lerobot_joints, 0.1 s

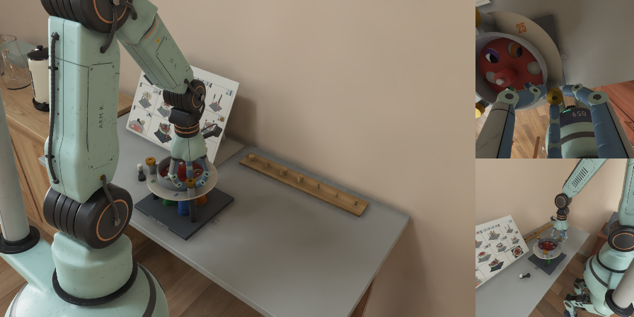R joints -8 0 138 -2 34 143, 284 40 160, 0 0 -100, -68 -73 0, 30, tips 0 -23 146, 19 12 147, -21 11 147. Torso joints 280. Base. Camera -310 -558 847, 64 48 -59, 61 -79 1
{"j1.pos": -7.9, "j2.pos": 0.0, "j3.pos": 138.5, "j4.pos": -2.0, "j5.pos": 34.1, "j6.pos": 142.5, "grip.pos": 21, "thumb_x.pos": 0.0, "thumb_y.pos": -23.3, "thumb_z.pos": 146.5, "index_x.pos": 19.4, "index_y.pos": 11.7, "index_z.pos": 147.1, "middle_x.pos": -20.6, "middle_y.pos": 11.4, "middle_z.pos": 147.0, "t1.pos": 279.9, "forward.pos": 0.0, "left.pos": 0.0, "turn_left.pos": 0.0}

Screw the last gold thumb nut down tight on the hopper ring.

{"j1.pos": -8.0, "j2.pos": 0.0, "j3.pos": 138.6, "j4.pos": -2.2, "j5.pos": 34.1, "j6.pos": 113.8, "grip.pos": 23, "thumb_x.pos": 0.0, "thumb_y.pos": -24.1, "thumb_z.pos": 146.5, "index_x.pos": 21.4, "index_y.pos": 12.2, "index_z.pos": 147.1, "middle_x.pos": -21.7, "middle_y.pos": 11.8, "middle_z.pos": 147.0, "t1.pos": 279.9, "forward.pos": -0.1, "left.pos": -0.1, "turn_left.pos": 0.0}
